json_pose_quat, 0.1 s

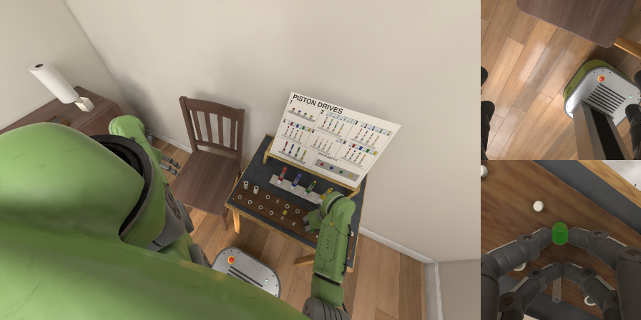R 401 -154 25, 0 0 -100, -56 83 0, 11, tips 19 -14 146, 18 13 146, -18 6 146, -18 -5 146. L 259 504 185, 0 0 -100, 51 -86 0, 126, tips 18 74 147, 18 -74 147, -18 -74 147, -18 74 147. Base. Camera 94 34 825, 49 26 -84, 47 -88 0
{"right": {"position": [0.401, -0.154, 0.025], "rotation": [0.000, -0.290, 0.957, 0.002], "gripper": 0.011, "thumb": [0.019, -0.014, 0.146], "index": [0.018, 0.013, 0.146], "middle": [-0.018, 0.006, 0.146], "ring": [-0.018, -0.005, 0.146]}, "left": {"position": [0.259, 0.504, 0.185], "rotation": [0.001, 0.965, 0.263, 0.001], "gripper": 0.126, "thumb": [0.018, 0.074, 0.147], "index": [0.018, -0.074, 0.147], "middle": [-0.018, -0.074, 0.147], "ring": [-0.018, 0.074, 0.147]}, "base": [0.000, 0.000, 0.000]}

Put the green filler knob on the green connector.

{"right": {"position": [0.401, -0.154, 0.026], "gripper": 0.000, "thumb": [0.019, -0.005, 0.143], "index": [0.018, 0.000, 0.141], "middle": [-0.018, -0.005, 0.140], "ring": [-0.018, 0.007, 0.140]}}
